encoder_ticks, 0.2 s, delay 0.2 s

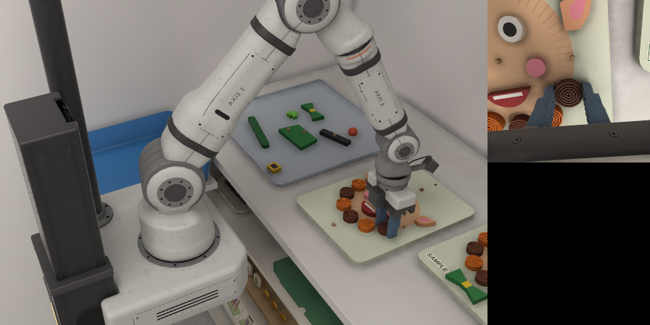R joints 15 33 121 1 26 -12, 491 -114 867, 1 0 -100, -6 -100 0, 32. Torso joints 521. Base. Camera -240 -937 1808, 35 73 -58, 89 -45 -3
2219,2422,3426,2056,2341,1910,32,521,0,0,2048

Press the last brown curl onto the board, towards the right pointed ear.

2217,2422,3423,2049,2348,1917,47,521,0,0,2048
